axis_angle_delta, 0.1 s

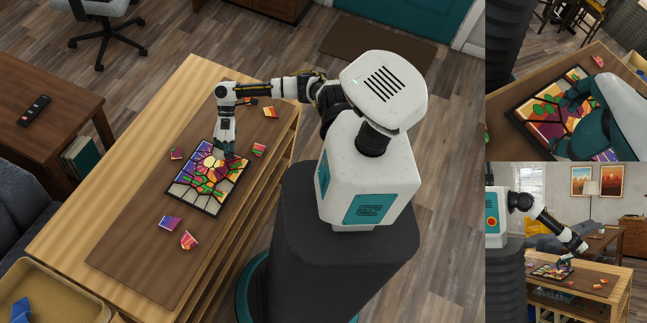R 285 -392 76, -8 19 -98, 16 97 17, 44, tips 15 17 125, 24 75 126, 6 76 126, -10 41 61, -22 40 54. Base. Camera 299 523 1428, -3 -54 -84, -100 4 2

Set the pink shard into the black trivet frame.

position: 0.0 0.1 1.7; rotation: 1.00 0.08 -0.04 0.2; gripper: 4.3; thumb: 0.0 0.1 0.0; index: 0.0 0.1 0.0; middle: 0.0 0.0 0.0; ring: 0.0 0.0 0.2; little: 0.1 0.0 0.4
base: 0.0 0.0 0.0
